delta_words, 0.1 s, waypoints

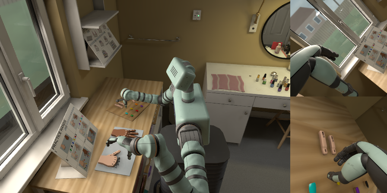R -191 1083 1412, 0 100 -1, -17 1 99, 27, tips 13 20 104, 18 59 105, 4 59 105. L -124 681 589, -37 91 19, 81 42 -42, 81, tips 13 10 103, 18 -89 104, 3 -90 105. Base. Camera 1930, -2 58 82, 100 3 0

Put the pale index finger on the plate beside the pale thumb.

R left 30 away 60 tipaway 1 cw 26 open 1t500500500i500500500m500500500 L right 0 tipaway 0t500500500i500500500 B500500500
